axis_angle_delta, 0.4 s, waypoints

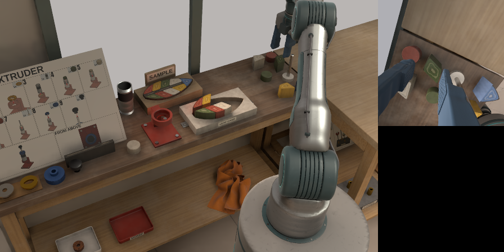R 421 -596 79, 0 1 -100, -97 25 0, 48. Base. Camera -193 740 1049, 45 -56 -69, -77 -64 2

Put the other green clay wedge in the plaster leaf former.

position: -0.4 -0.4 -3.8; rotation: -0.71 0.70 -0.04 0.6
